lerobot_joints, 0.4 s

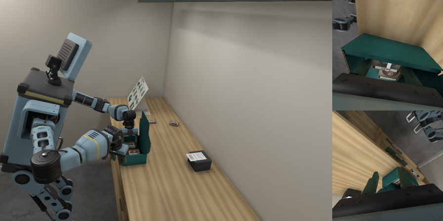R joints 93 86 -72 126 95 -73 -16, 395 -352 1010, 20 27 -94, -81 58 -1, 50. L joints 81 9 -68 78 66 -87 -29, 509 -35 886, -1 -26 -97, 100 -1 -1, 77. Torso joints 462. Base. Camera 248 -1319 1754, 33 85 -41, 94 -32 10
{"right_j1.pos": 92.9, "right_j2.pos": 85.8, "right_j3.pos": -71.9, "right_j4.pos": 125.6, "right_j5.pos": 94.8, "right_j6.pos": -72.6, "right_j7.pos": -15.5, "right_grip.pos": 46, "left_j1.pos": 80.9, "left_j2.pos": 8.6, "left_j3.pos": -67.5, "left_j4.pos": 78.4, "left_j5.pos": 65.7, "left_j6.pos": -86.8, "left_j7.pos": -28.6, "left_grip.pos": 70, "t1.pos": 462.1, "forward.pos": 0.0, "left.pos": 0.0, "turn_left.pos": 0.0}

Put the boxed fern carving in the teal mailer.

{"right_j1.pos": 92.9, "right_j2.pos": 85.8, "right_j3.pos": -71.9, "right_j4.pos": 125.6, "right_j5.pos": 94.8, "right_j6.pos": -72.6, "right_j7.pos": -15.5, "right_grip.pos": 46, "left_j1.pos": 79.5, "left_j2.pos": 8.4, "left_j3.pos": -68.2, "left_j4.pos": 77.1, "left_j5.pos": 64.6, "left_j6.pos": -85.1, "left_j7.pos": -29.6, "left_grip.pos": 83, "t1.pos": 462.1, "forward.pos": -0.1, "left.pos": 0.1, "turn_left.pos": 0.0}
